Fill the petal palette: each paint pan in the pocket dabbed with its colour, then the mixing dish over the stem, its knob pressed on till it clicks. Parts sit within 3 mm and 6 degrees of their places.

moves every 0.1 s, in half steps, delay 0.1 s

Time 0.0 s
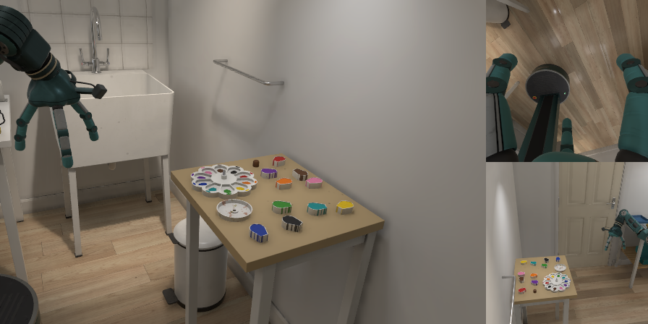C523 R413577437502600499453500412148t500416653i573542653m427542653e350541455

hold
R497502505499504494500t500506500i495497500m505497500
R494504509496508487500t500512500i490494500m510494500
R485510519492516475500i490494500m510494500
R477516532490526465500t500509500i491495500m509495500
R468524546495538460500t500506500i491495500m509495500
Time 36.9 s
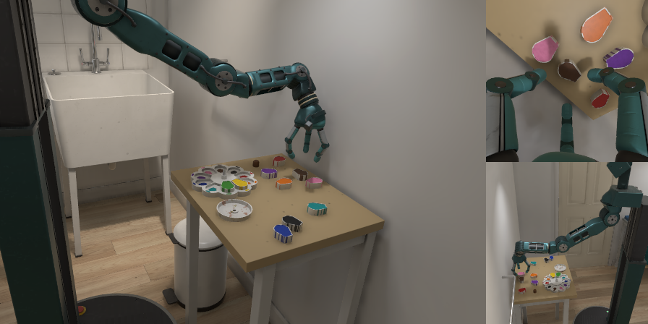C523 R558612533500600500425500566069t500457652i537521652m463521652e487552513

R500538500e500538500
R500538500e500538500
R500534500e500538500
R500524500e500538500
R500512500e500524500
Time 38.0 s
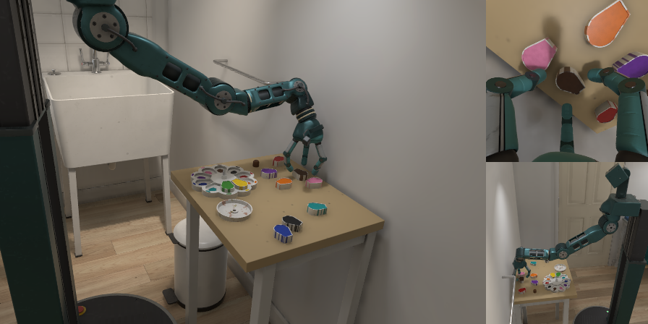C523 R558623533500600500425500566069t500457652i537521652m463521652e487565513

Rt500508500
hold
hold
hold
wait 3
R498510498500504500500
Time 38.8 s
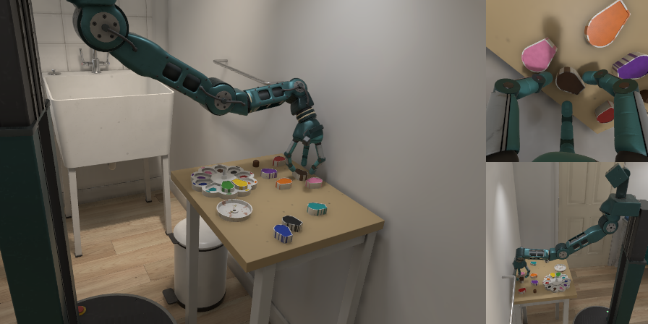C523 R558623533500600500425500566053t500467652i530517652m468518652e487565513

R498520498500506500500
R498524500
R500520502
R500512500
hold
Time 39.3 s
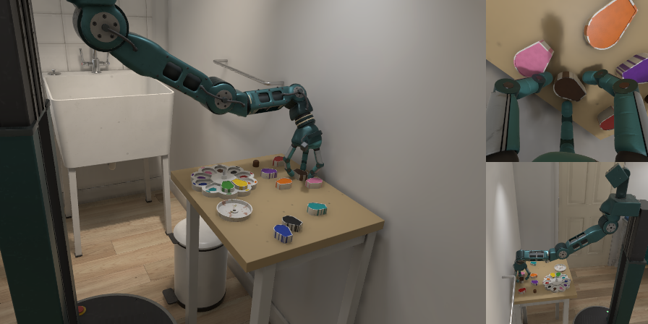C523 R557627533500600500427500568053t500467652i530517652m468518652e487564513

hold
hold
Rt500508500i492495500m508495500
hold
Rt500506500
hold
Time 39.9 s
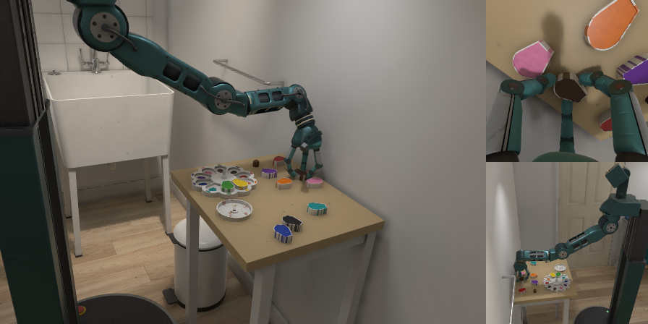C523 R557628533500600500427500568040t500474653i524514653m474515652e487565513

Rt500501500i497498500m503498501
Rt500502499i496497499m505497500
Rt500503499i494497499m506496500
Rt500504499i493496498m507496499
Rt500504499m508495497
Rt500505499i492495497m508495496
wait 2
R500498500
R500490500e500492500
R500476500e500476500
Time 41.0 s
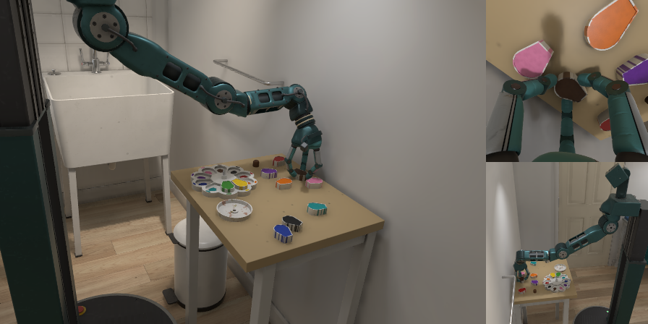C523 R557627533500600500427500568037t500475653i523513653m476514653e487565513

R500464500e500464500
R498466500e500464500
R498480500e500478500
R500494500
hold
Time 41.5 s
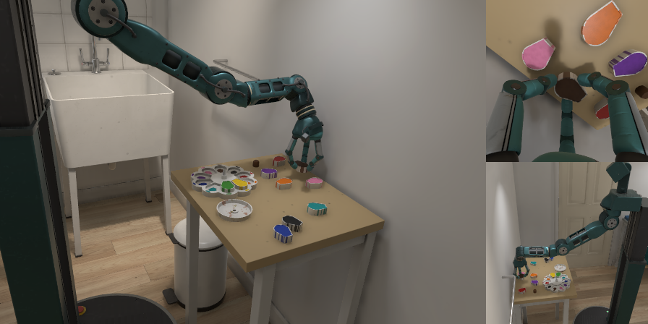C523 R557620533500600500427500568037t500475653i523513653m476514653e487557513

hold
R500498500
hold
R498490502503506495500
R497476507506514487500
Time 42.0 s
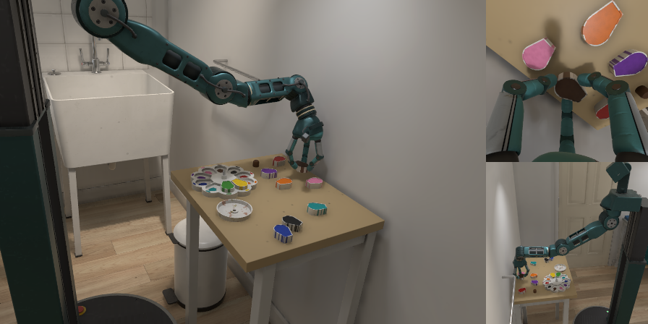C523 R557620533500600500427500568037t500475653i523513653m476514653e487557513

R492466512513526471500
R487464519523542457500
R482468526531556456500
R484470533534568465500
R487478541533576480500
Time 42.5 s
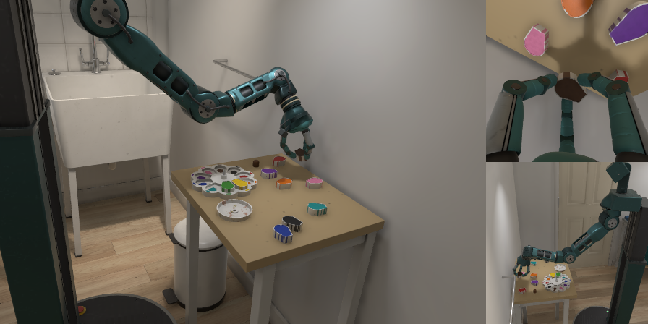C523 R555611539533594513457503590037t500475653i523513653m476514653e476571511

R492486546532580496500
R492492548534580506500
R492496546534582510500
R492500546535582514500
R494500544535580516500
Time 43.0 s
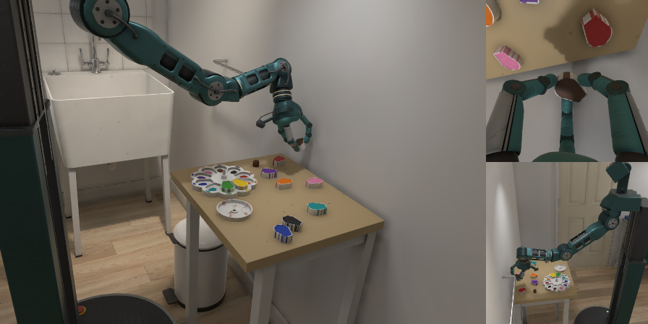C523 R553609551543590511530475592037t500475653i523513653m476514653e480561520

R491498540537578516500
R486498537542576517500
R481500532542576519500
R479502528540578521500
R474502523539578524500
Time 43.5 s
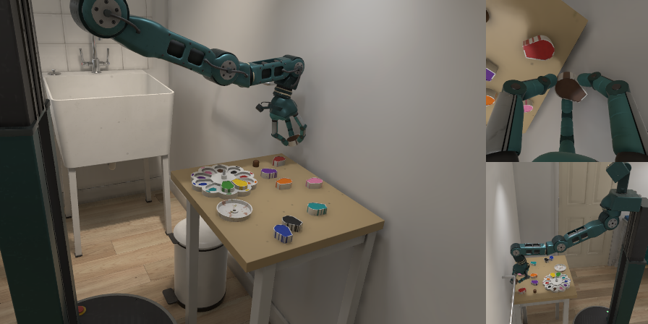C523 R549609561537592514584461536037t500475653i523513653m476514653e488547523

R466504514537578524500
R458504503534576522500
R445502489530572521500
R435500475526568518500
R420500461523564516500
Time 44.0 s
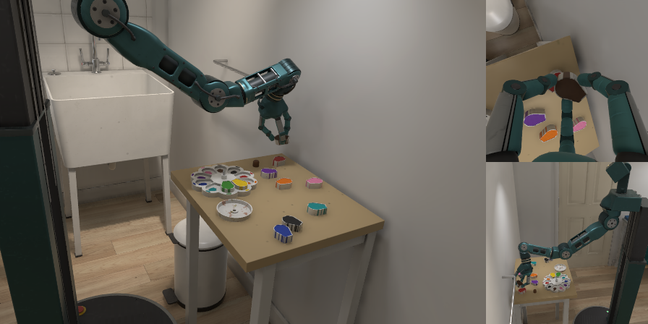C523 R537609563530594519590479462037t500475653i523513653m476514653e482564513

R410502451521560515500
R402502440519554515500
R399504435517550515500
R401510432511546516500
R403518432504544520500
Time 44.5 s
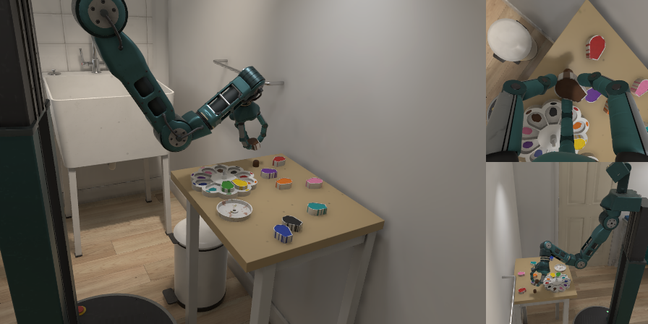C523 R512610548527594521561500420037t500475653i523513653m476514653e460588497

R412524437491540530500
R425526446482532538500
R451528464480522534500
R472528481482514526500
R488518492488506514500
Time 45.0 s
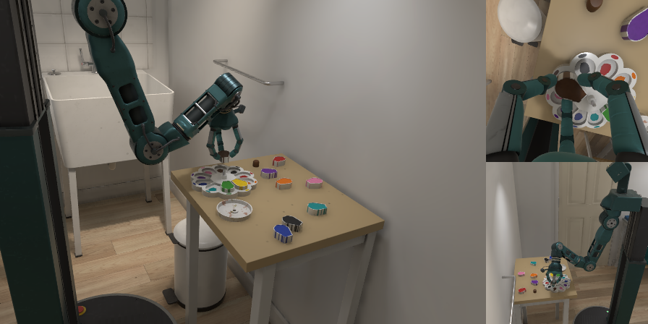C523 R492616534506600505534503406037t500475653i523513653m476514653e446595489

R498508498
R500502500
hold
hold
hold
R500504500
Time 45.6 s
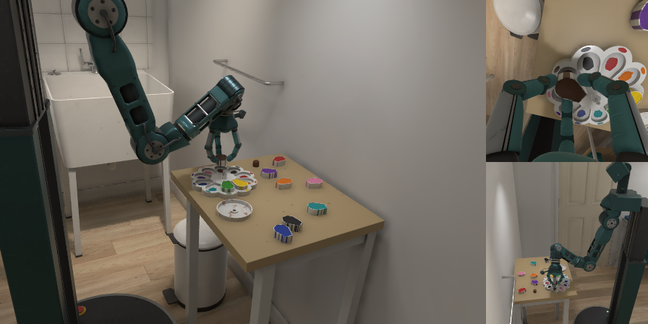C523 R491618534502600502533501405037t500475653i523513653m476514653e446594489

R500508498502500502500
R500510498
R502512498500500502500
R502512500500500502500
R500512500
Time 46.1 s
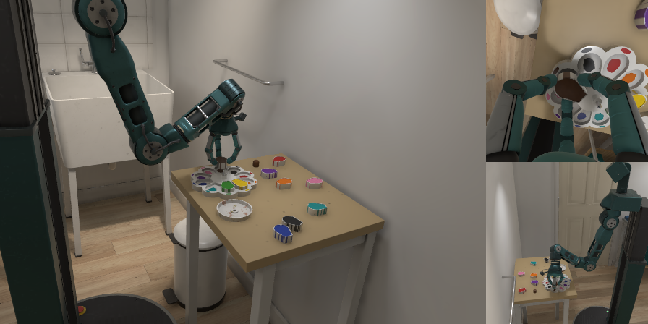C523 R491621533500600503533503406037t500475653i523513653m476514653e445595489

R500512498
R500510498500500502500
R500508500
R500506502
R500508500
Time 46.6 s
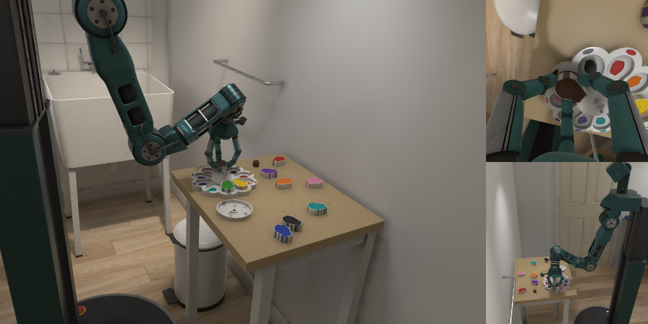C523 R491623533499600503533503405037t500475653i523513653m476514653e445595488

R500508500
R500506500
R500504500
hold
hold
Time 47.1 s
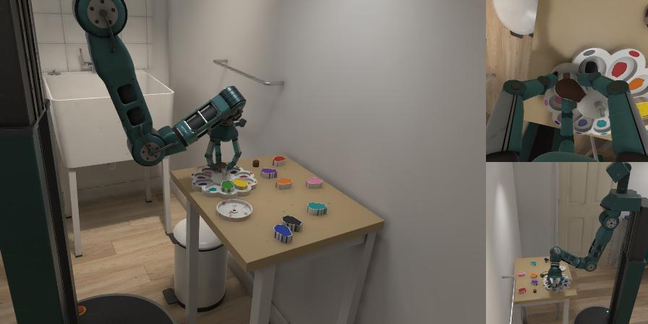C523 R491625533499600503533503406037t500475653i523513653m476514653e444595488

R500500500
hold
Rt500500499i499500500m501500500
Rt500501500
R500498500t500499500i501500500m499500500
R500496500t500499500i501501500m499501500
R500492500t500498500i502501500m498501500
R500484500t500497500i502501500m498501500
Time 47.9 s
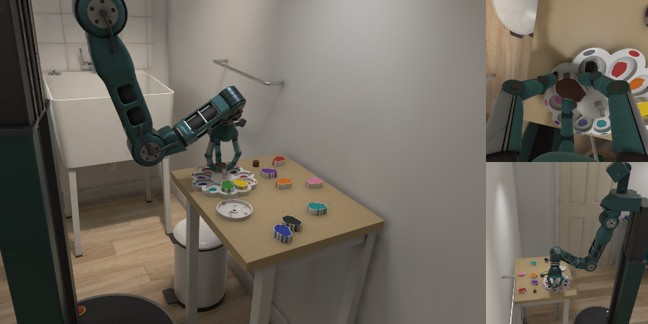C523 R491625533499600503533503406040t500473653i524514654m474515653e444595488

R506472491505502491500t500492500i506504499m494504499
R517458473514504477500t500487499i510506499m490506499
R532452450518506466500t500488499i510506499
R546456429516510463500
R556470417509512470500t500497500
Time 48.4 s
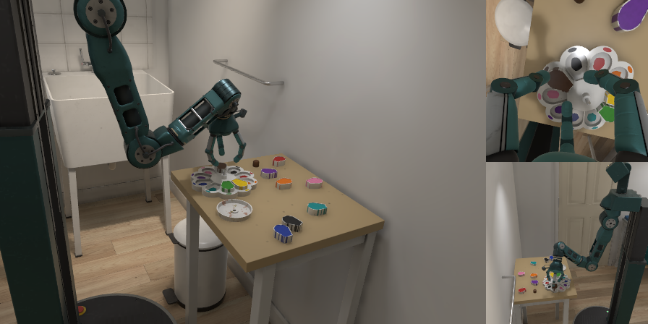C523 R496616528514598512531507405062t500461652i533519653m466520653e441596484

R563486412501514482500
R567496407496514491500
R566500405493516493500
R564500405493516493500
R562500406493516495500
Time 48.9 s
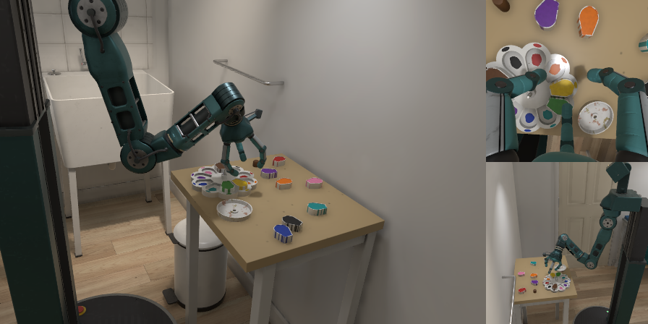C523 R513612504532594511520504402068t500458652i536521653m463521652e443596478

R564500405493516497500
R564500405493516497500
R562504406494514501500
R562512406495514507500
R558522415497514519500
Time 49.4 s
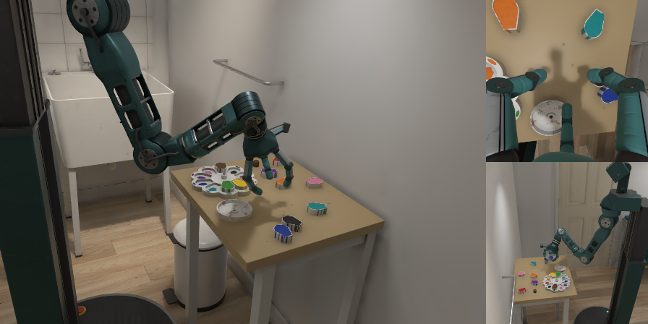C523 R530612478535594501506499400068t500458652i537521653m463521652e455592471

R550534428499510531500
R536538451500506533500
R520534474501504528500
R506524491501502518500
R500512498
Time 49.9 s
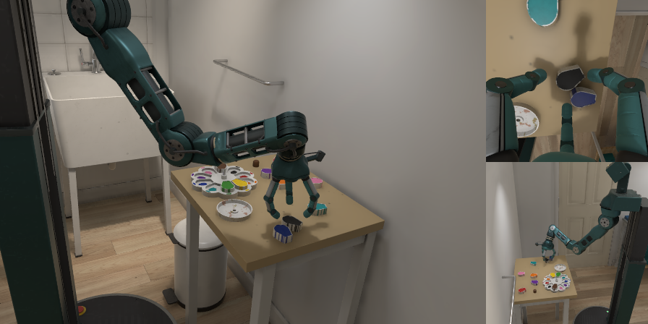C523 R541621462511599499498499400068t500458652i537521653m463521652e473581463

hold
hold
hold
Rt500509500i502501500m508495500
hold
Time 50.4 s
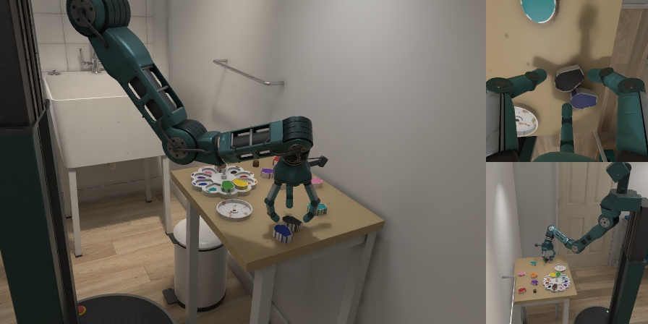C523 R541622461508600499498499400068t500458652i537521653m463521652e474580462

R500500500
hold
hold
hold
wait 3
R502510500502502510500
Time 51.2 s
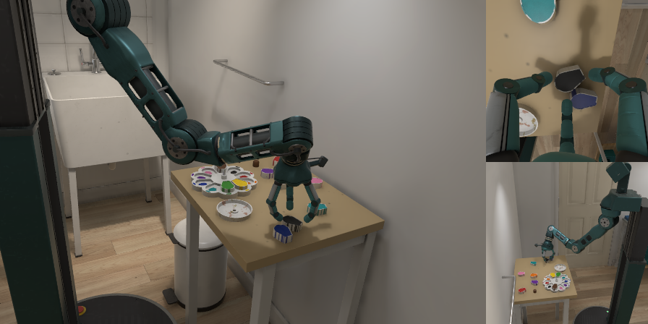C523 R541622461508600499498499400057t500467652i538522653m471517652e474580462

R504520501503502516500
R504524501502500512500
R502522500499500506500
hold
hold
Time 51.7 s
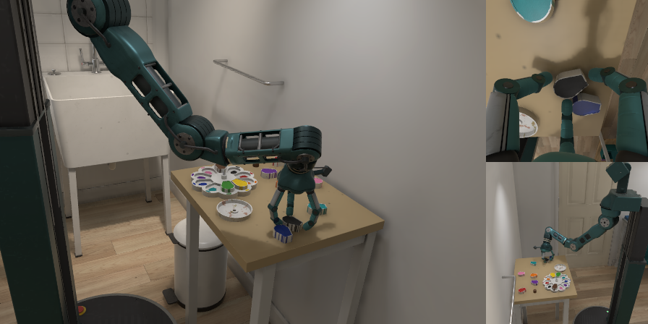C523 R541627461499600500497500400057t500467652i538522653m471517652e478577462

R500500500
hold
Rt500510500i494496500m508495500
hold
Rt500508500
